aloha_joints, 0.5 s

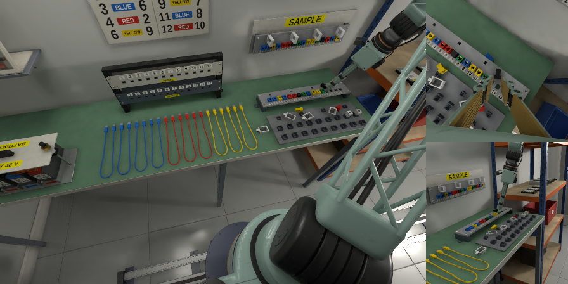R joints 48 47 95 29 38 -100, 672 -566 937, 26 15 -95, 49 -87 0, 27. Torso joints 163. Base. Camera 49 195 1579, 53 -12 -84, -22 -98 0
[0.838, 0.816, 1.664, 0.500, 0.657, -1.743, 0.15, 0.163, 0.000, 0.000, 0.000]

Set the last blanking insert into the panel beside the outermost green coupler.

[0.832, 0.836, 1.666, 0.516, 0.634, -1.757, 0.15, 0.163, 0.000, 0.000, 0.000]
